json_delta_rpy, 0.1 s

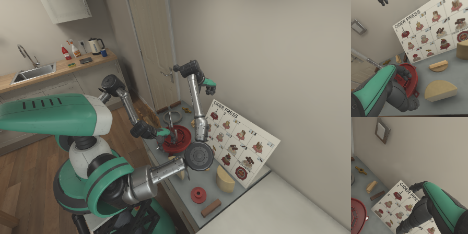R 595 -154 373, 0 0 -100, 100 0 0, 96, tips 15 -12 123, 24 105 124, 6 106 125, -10 40 66, -22 38 60. L 358 -100 175, 2 -10 -99, -100 -9 -1, 62, tips 15 -8 124, 24 -85 125, 6 -85 125, -10 -40 66, -22 -39 59. Base. Camera 59 -579 831, 48 60 -64, 72 -69 -11

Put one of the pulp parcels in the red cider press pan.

{"left": {"position": {"x": -2.6, "y": -12.4, "z": -8.2}, "rotation": {"roll": -0.5, "pitch": 0.3, "yaw": 0.1}}}
